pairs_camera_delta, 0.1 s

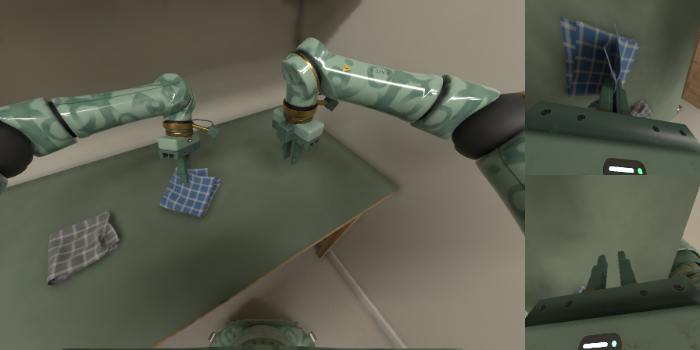R 75 -48 467, -1 65 76, 63 60 -50, 20. L -215 7 490, -6 91 41, -16 39 -91, 3. Base. Head 0 50. Camera 1252, 0 -64 -77

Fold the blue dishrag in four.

R: position x=+0 y=+0 z=+0 | L: position x=+0 y=+0 z=+0 rotation rx=-0.1 ry=+0.0 rz=+0.0 grip=-2 | base forward=+0 left=+0 turn_left=+0.0
